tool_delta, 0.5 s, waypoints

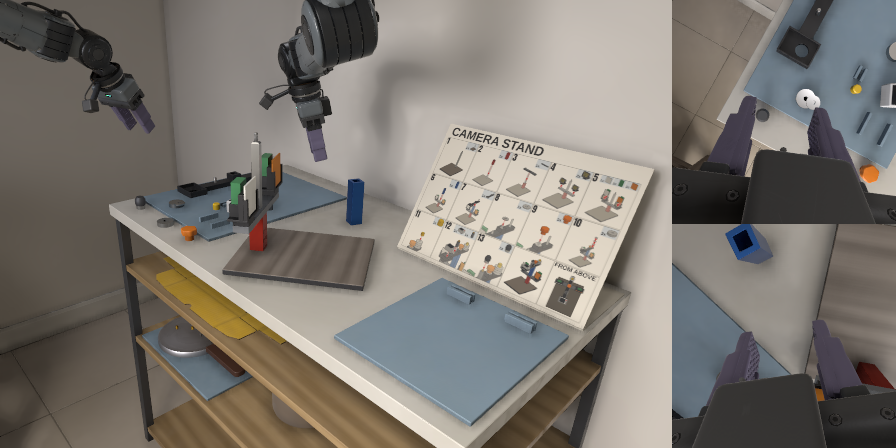R -28 317 1156, 22 97 8, 17 5 -98, 50. L -457 293 1244, 24 85 47, 89 0 -45, 48. Base. Camera 511, 2 39 92, 100 -4 0

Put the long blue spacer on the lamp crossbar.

R558473569505520472500 L500500500 B500500500
